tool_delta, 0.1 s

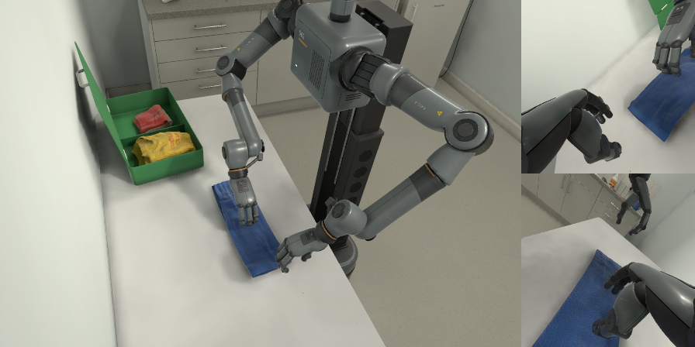R 9 1045 866, 1 100 -2, 31 -3 -95, 59, tips 17 9 123, 27 84 125, 6 85 124, -16 85 121. L 144 972 641, -6 100 -1, 97 6 21, 46, tips 16 -16 123, 26 -78 125, 6 -78 124, -15 -78 121. Base. Camera 1106, 4 70 71, 100 -5 0

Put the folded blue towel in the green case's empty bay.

R499506506500500493500t500500500i500500500m500500500r500500500 L498499500499500500501t500500500i500500500m500500500r500501500 B500500500
